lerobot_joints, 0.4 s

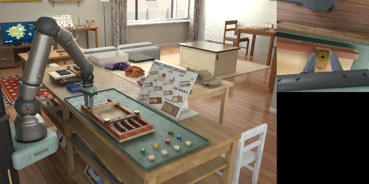R joints 30 15 33 129 -13 40 -166, 413 -3 79, 0 0 -100, 4 100 0, 33. Torso joints 407. Base. Camera -558 -1156 693, 73 59 -34, 63 -78 0
{"j1.pos": 29.8, "j2.pos": 14.8, "j3.pos": 32.6, "j4.pos": 128.7, "j5.pos": -12.6, "j6.pos": 39.7, "j7.pos": -165.7, "grip.pos": 30, "t1.pos": 407.2, "forward.pos": 0.0, "left.pos": 0.0, "turn_left.pos": 0.0}

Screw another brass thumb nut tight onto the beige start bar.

{"j1.pos": 29.7, "j2.pos": 14.8, "j3.pos": 32.5, "j4.pos": 128.7, "j5.pos": -12.6, "j6.pos": 39.7, "j7.pos": -165.3, "grip.pos": 0, "t1.pos": 407.2, "forward.pos": 0.0, "left.pos": 0.0, "turn_left.pos": 0.0}
